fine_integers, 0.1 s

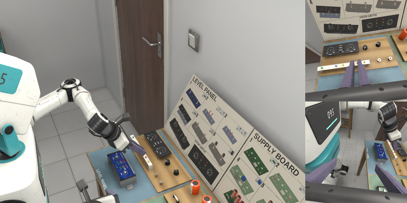R 264 -126 179, -4 79 -61, 100 4 0, 128. L 523 129 78, 62 6 -78, 9 -100 0, 11. Camera 242 -866 1056, 26 77 -58, 94 -33 -2
26395,-12645,17903,-16342,-17090,-7981,12800,52301,12852,7831,-29351,-1365,-10260,1116

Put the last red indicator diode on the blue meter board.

26386,-12638,17910,-16335,-17090,-7981,12800,54093,12761,5926,-29343,-1331,-10376,1116
